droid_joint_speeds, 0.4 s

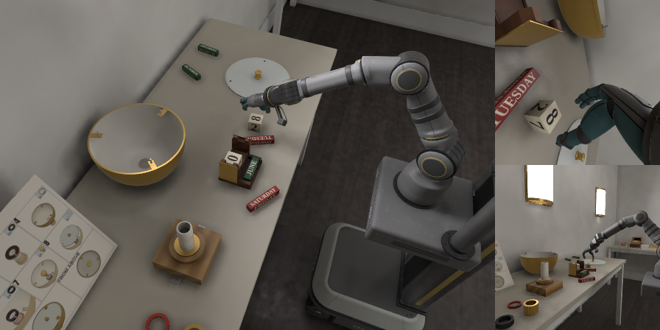R joints 20 34 22 91 -70 27 32, 622 -90 878, 7 -49 -87, 99 14 0, 63, tips 13 1 104, 18 77 105, 3 77 105. Torso joints 468. Base. Camera 379 801 1759, 17 -59 -79, -94 -34 5

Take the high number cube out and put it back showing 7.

[0.64, 0.35, 0.59, -0.20, 0.79, -0.03, -0.79, 0.22, 0.000, 0.000, 0.000, 0.000, 0.000, 0.000, 0.000, 0.000, 0.000, 0.000, 0.000, 0.000, 0.000]
